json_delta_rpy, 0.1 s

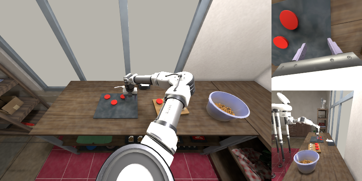R 763 37 831, -1 -1 -100, 3 -100 1, 71. Base. Head -1 45. Camera 251 -1 1456, 70 -1 -71, -1 -100 0

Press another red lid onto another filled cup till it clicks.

{"arm": {"position": {"x": 0.9, "y": 24.5, "z": -1.6}, "rotation": {"roll": -0.1, "pitch": 0.0, "yaw": 1.7}}}
